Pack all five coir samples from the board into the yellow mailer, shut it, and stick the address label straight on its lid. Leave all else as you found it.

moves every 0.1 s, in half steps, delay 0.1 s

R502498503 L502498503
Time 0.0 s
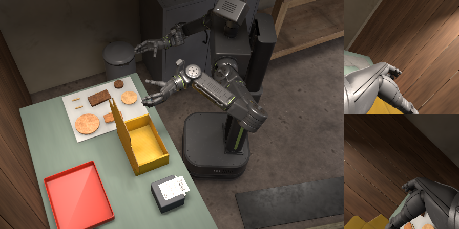C554 R478823571462495408408497539081t513490603i518589604m503590605r489590602l476588586e525871662 L483781478401511508509505600081t513510603i518411604m503410605r489410602l476412586e588797458

R501494502 L502494503
R501484502e500486500 L504484502e500486500
R503468500e500470500 L504468502e500468500
R504450502e500452500 L504450502e500452500
R504436502e496442498 L504434502e497444500
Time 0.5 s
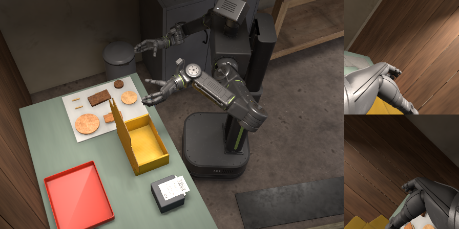C554 R478820571462496408408497539081t513490603i518589604m503590605r489590602l476588586e524867662 L483778478401511508509505600081t513510603i518411604m503410605r489410602l476412586e588793458

R502430503e493436498 L502428503e494440499
R501432502e496438498 L501432502e494440499
R501434502e497438500 L501434502e497440500
R502440503e500440500 L502440503e500440500
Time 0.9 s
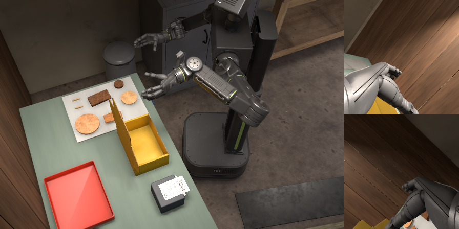C554 R478810571462496408408497539081t513490603i518589604m503590605r489590602l476588586e524857661 L483767478401511508509505600081t513510603i518411604m503410605r489410602l476412586e588784458

R504440502e500442500 L502438503e500442500
R504442502e500444500 L502440503e500442500
R502444503e502444499 L502444503e500444500
R501444502e501444502 L504444502e500446500
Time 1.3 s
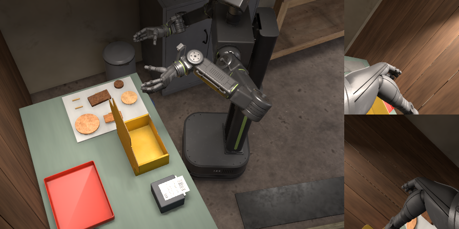C554 R478800571462496408408497539081t513490603i518589604m503590605r489590602l476588586e524848661 L483758478401511508509505600081t513510603i518411604m503410605r489410602l476412586e588774458

R502450503e505446504 L504448502e502446499
R502460503e508454504 L504458502e502450499
R504476502e508472504
hold
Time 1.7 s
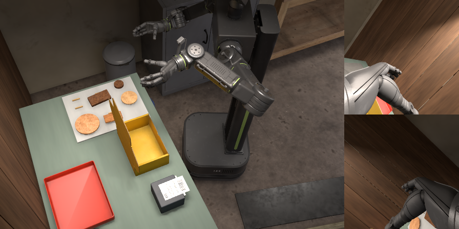C554 R478793572462496408408497539081t513490603i518589604m503590605r489590602l476588586e525841662 L483751478401511508509505600081t513510603i518411604m503410605r489410602l476412586e588767458

hold
hold
hold
R502500503
R500508507504498499500
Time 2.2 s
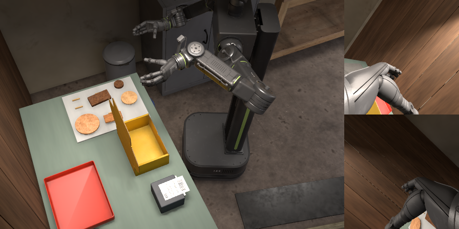C554 R478792571462496408408497539081t513490603i518589604m503590605r489590602l476588586e525840662 L483750478401511508509505600081t513510603i518411604m503410605r489410602l476412586e588766458

R498524511512496499500
R495546521522492499500
R492570533530488498500
R491590549538484494500e536460600
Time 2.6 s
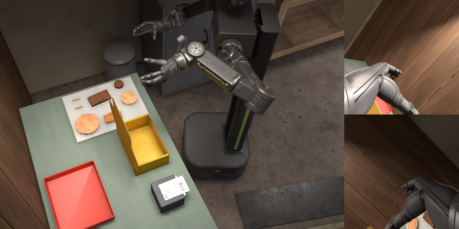C554 R477797573464502407407495536081t513490603i518589604m503590605r489590602l476588586e527839668 L483750477401511508509505600081t513510603i518411604m503410605r489410602l476412586e588766458

R492606570543482491500e549444618
R497616594545482487500e563426630
R500622619546484481500
R508618643542486476500
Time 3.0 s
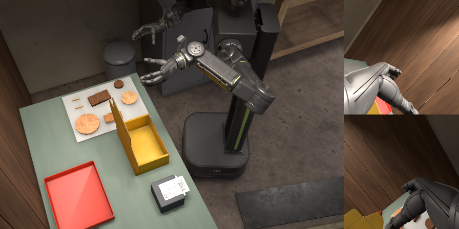C554 R476815583473525407404492525081t513490603i518589604m503590605r489590602l476588586e536829688 L483750478401511508509505600081t513510603i518411604m503410605r489410602l476412586e588766458

R517606666537490476500
R526586684529494476500
R531562695523502478500
R538536700517508480500
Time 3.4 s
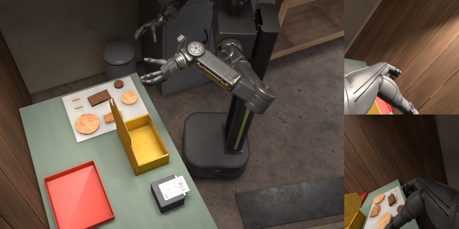C554 R478832609483546413402500519081t513490603i518589604m503590605r489590602l476588586e554810706 L483750478401511508509505599081t513510603i518411604m503410605r489410602l476412586e588766458

R541512698512516486500
R542488692509522491500
R542470680505526496500
R541458661504528502500
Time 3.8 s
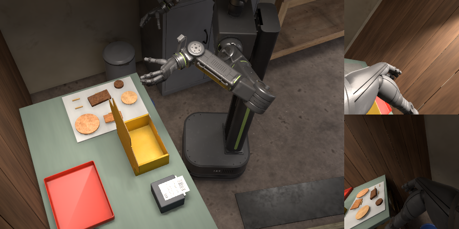C554 R484835640480553418404506527081t513490603i518589604m503590605r489590602l476588586e575787712 L483750478401511508509505599081t513510603i518411604m503410605r489410602l476412586e588766458

R538450640503526508500
R533450617503524508500
R529456590503520508500
R520468562502514506500
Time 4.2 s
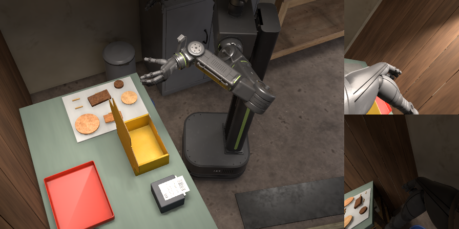C554 R488827663467553422409503541081t513490603i518589604m503590605r489590602l476588586e589773709 L483750478401511508509505600081t513510603i518411604m503410605r489410602l476412586e588766458

R513480535
R506490518500504503500
hold
R501498502
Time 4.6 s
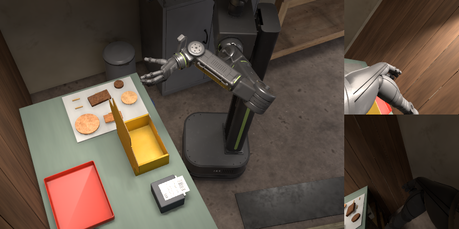C554 R490824669462553424411500545081t513490603i518589604m503590605r489590602l476588586e593770708 L483750478401511508509505600081t513510603i518411604m503410605r489410602l476412586e588766458

hold
hold
R502500499
B500504504
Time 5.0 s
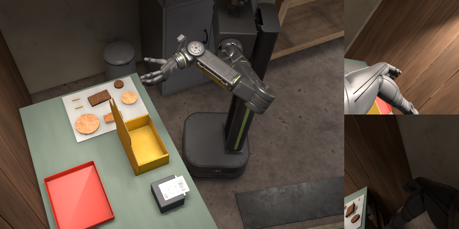C554 R490824669462553424411500545081t513490603i518589604m503590605r489590602l476588586e593771708 L483750478401511508509505600081t513510603i518411604m503410605r489410602l476412586e588766458

B499513515
B497526530
B494539544
B492549555
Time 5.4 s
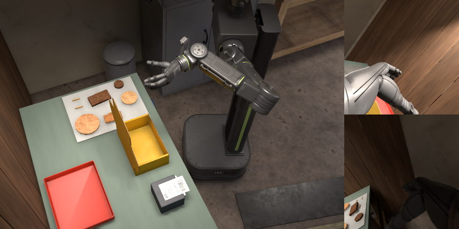C554 R485825657466552422408500540081t513490603i518589604m503590605r489590602l476588586e584771698 L489749466401511502503505600081t513510603i518411604m503410605r489410602l476412586e599766449

B491556563
B491559568
B491560569
B491557565
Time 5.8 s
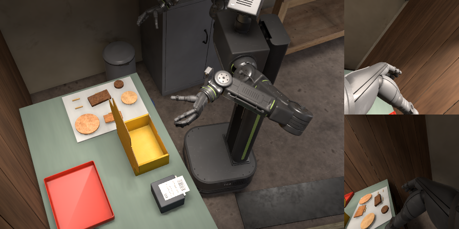C554 R478824609482553417402500521081t513490603i518589604m503590605r489590602l476588586e566771670 L518750422402511483484504599081t513510603i518411604m503410605r489410602l476412586e629766428

B492551558
B494543547
B497537529
B497531503
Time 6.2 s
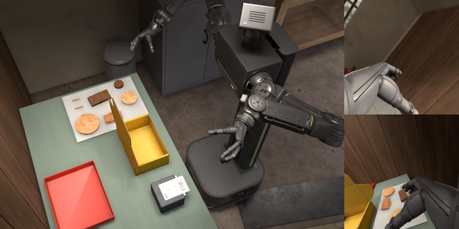C554 R472825570499553415400501501081t513490603i518589604m503590605r489590602l476588586e551770648 L548749396407512464464505593081t513510603i518411604m503410605r489410602l476412586e661766427

hold
L533504489
R508508497
L498504502
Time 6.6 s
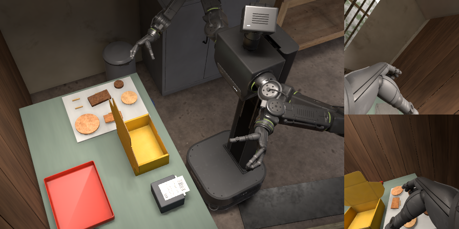C554 R475823564502553415400500497081t513490603i518589604m503590605r489590602l476588586e552771648 L560749392409510460460504592081t513510603i518411604m503410605r489410602l476412586e667766429

R505510495
R513504490502500500500 L513506492498500498500
hold
R517500492
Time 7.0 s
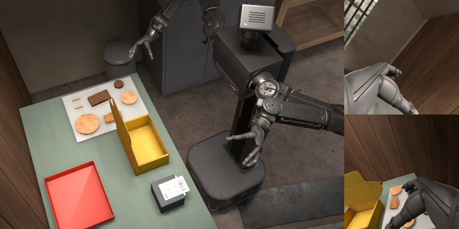C554 R473824563502553415400501498081t513490603i518589604m503590605r489590602l476588586e551771647 L557749392409511460460504592081t513510603i518411604m503410605r489410602l476412586e667767430

hold
L506506501497502496500
Le454490462
hold
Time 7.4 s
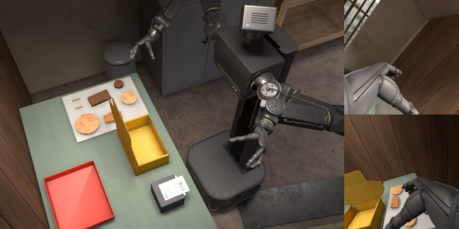C554 R475824564502553415400501497081t513490603i518589604m503590605r489590602l476588586e552771648 L559749392409511460460504592081t513510603i518411604m503410605r489410602l476412586e667766430

hold
B500500500
R511502494 E489501
E465502
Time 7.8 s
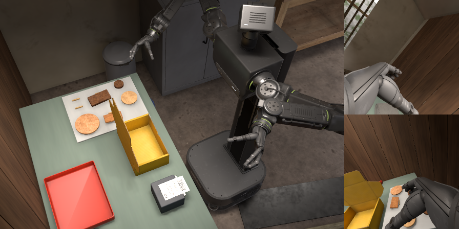C554 R475823563503553415400500496081t513490603i518589604m503590605r489590602l476588586e549771648 L561750391409511459459504591081t513510603i518411604m503410605r489410602l476412586e666765431

E432504
E399506
E372508
E354510
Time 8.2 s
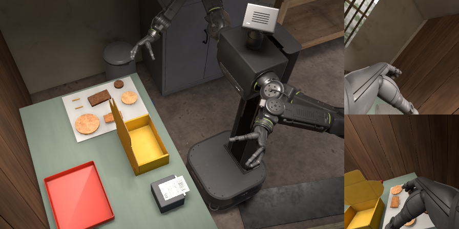C554 R473825563503553415400501497081t513490603i518589604m503590605r489590602l476588586e549771647 L557750391409512460461506592081t513510603i518411604m503410605r489410602l476412586e664765427

E347510
E351510
E366509
E391507
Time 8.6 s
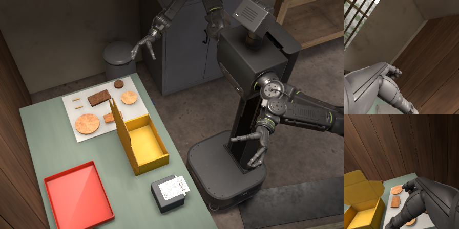C554 R476824563502553415400500497081t513490603i518589604m503590605r489590602l476588586e549771647 L561749392409511460460505592081t513510603i518411604m503410605r489410602l476412586e664765428

E425505
hold
hold
hold
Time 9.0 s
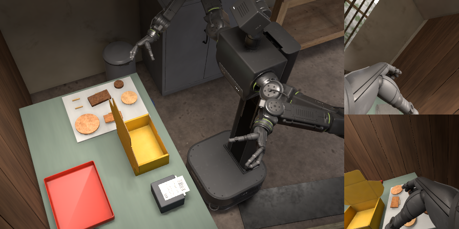C554 R475824563503553415400501497081t513490603i518589604m503590605r489590602l476588586e548771647 L559750392409511460460506592081t513510603i518411604m503410605r489410602l476412586e665765428

hold
hold
R503502496
hold
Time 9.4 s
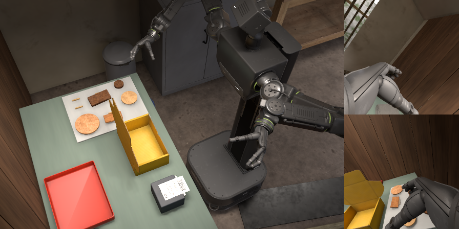C554 R475824563503553415400501497081t513490603i518589604m503590605r489590602l476588586e548771647 L559750392409511460460506592081t513510603i518411604m503410605r489410602l476412586e664765428

Rt500499500i500501500 L508502499
Rt500495498i500506497m500503498r500501499
Rt499488493i500514492m500510494r500507496l500503498
Rt500484489i500519487m500513492r500511494l499508494
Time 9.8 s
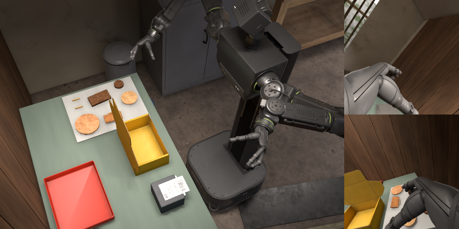C554 R475824563503553415400501497081t512486602i518591603m503591604r489591602l476588586e548771647 L559750392409511460460506592081t513510603i518411604m503410605r489410602l476412586e664765427

Rt498485489m500514491r500517489l498514487
Rt498491492i500512490m500512491r500512492l499512489
Ri500504496r500508493l498511489
Ri500501498r500504496
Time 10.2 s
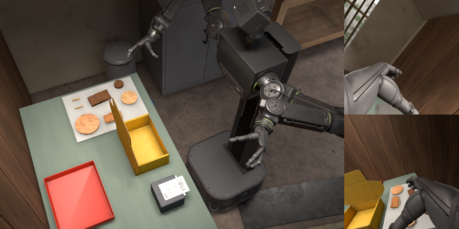C554 R475824563503553415400501497081t510470590i518611590m503608593r489608591l475601575e548771647 L560750392409511460460506592081t513510603i518411604m503410605r489410602l476412586e664765427

Rt502499499r500503497
R501508494504500501500t502504504i500494504m500495504r500495504l501497504
R496522489511496504500t502509508i500490508m500492507r500495504l502494507
R487540480523492506500t501507507i500499501m500499500r500495504l501496504
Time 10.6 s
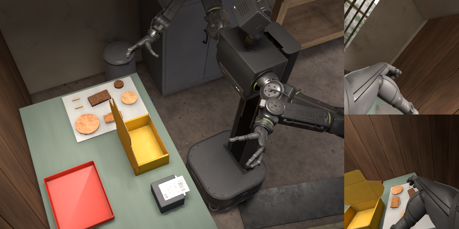C554 R475825563503554416400500497081t512471591i518607592m503608593r489608591l475603572e547771647 L559750392409511460460506592081t513510603i518411604m503410605r489410602l476412586e664765427

R478558472535488508500t501512507i500495503m500497501r500496503l501497503
R471570467543484509500t500498498i500497502m500495503l501497503
R470576462547482512500t500498498m500496503r500496503
R466578462549482512500t500498499i500498502m500497503
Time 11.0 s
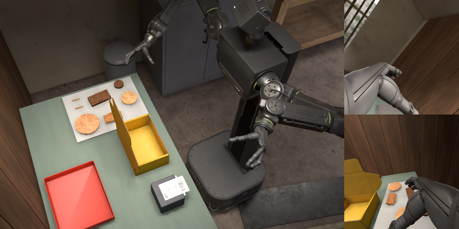C554 R470834559506569427401497490081t513478597i518601596m503602597r489603594l476597578e536774643 L559750392409511460460506592081t513510603i518411604m503410605r489410602l476412586e664765427

R466578462549484512500t500504502m500499500
R464578463549486512500t501518507i500490504m500494502
R464580463549486513500t500501501i500499500m500501500
R464580463549484513500t500509503i500495502m500497501
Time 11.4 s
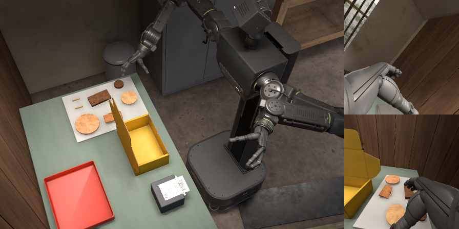C554 R464847554506585448402494479081t513487601i518595600m503598599r489600596l477597579e525791640 L559750392409511460460506592081t513510603i518411604m503410605r489410602l476412586e664765427

R464580461551482513500t500492496i500505498m500502500
R466580460551482513500t500493497
R471582458551482513500
R476578463547484512500
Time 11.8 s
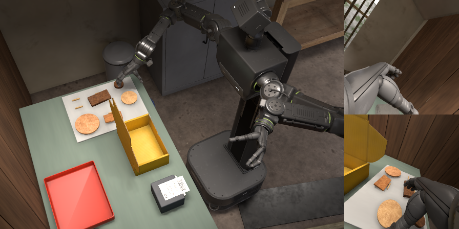C554 R458860549503596473405495469081t513481598i518599598m503600599r489600596l477597579e519815630 L559750392409511460460506592081t513510603i518411604m503410605r489410602l476412586e664765427

R486568473541486511500
R493550483531490509500
R499530492
hold
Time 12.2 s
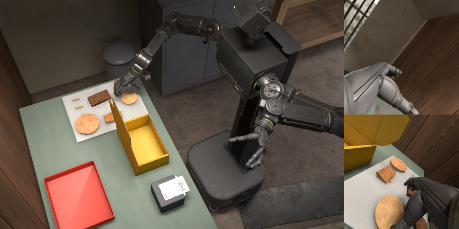C554 R455871546499600494408497461081t513479598i518600598m503600599r489600596l477597579e516823622 L559750392409511460460506592081t513510603i518411604m503410605r489410602l476412586e664765428

hold
hold
hold
hold
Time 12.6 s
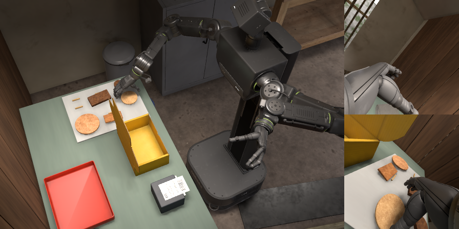C554 R455872546499600496408497461081t513479598i518600598m503600599r489600596l477597579e516824622 L559750392409511460460506592081t513510603i518411604m503410605r489410602l476412586e664765428

hold
R504498499
R508498503
hold
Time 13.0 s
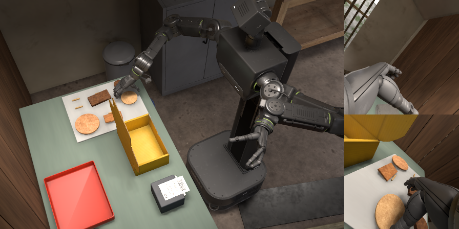C554 R455872546498600496408497461081t513479598i518600598m503600599r489600596l477597579e516824622 L559750392409511460460506592081t513510603i518411604m503410605r489410602l476412586e664765428

R508498503 L507502497
hold
hold
hold
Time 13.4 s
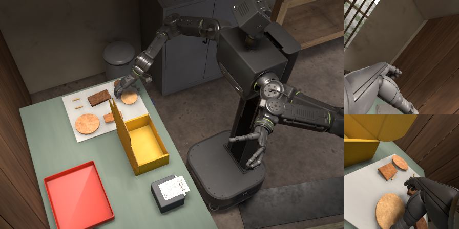C554 R455872546498600496408497461081t513479598i518600598m503600599r489600596l477597579e517823623 L559750392409511460460506592081t513510603i518411604m503410605r489410602l476412586e664765427

R504520501
R504540503500498500500
R505560505
R505564505
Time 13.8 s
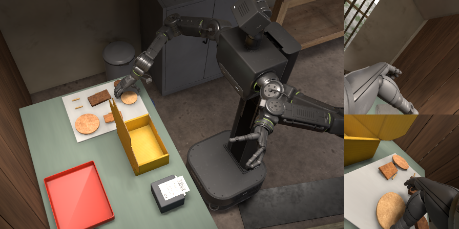C554 R455875547499600496408497461081t513479598i518600598m503600599r489600596l477597579e517825622 L559750392409511460460506592081t513510603i518411604m503410605r489410602l476412586e664765427

R504558503 L506502499502500502500
R504544501
R504528501
L507502497500500500500
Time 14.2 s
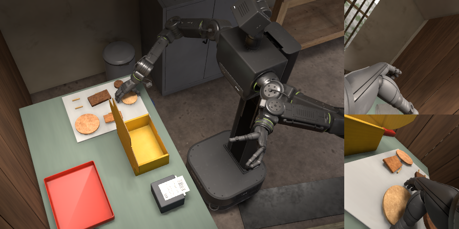C554 R455884547499600496408497460081t513479597i518600598m503600599r489600596l477597579e519828621 L559750392409511460460505592081t513510603i518411604m503410605r489410602l476412586e664765427

hold
hold
hold
hold
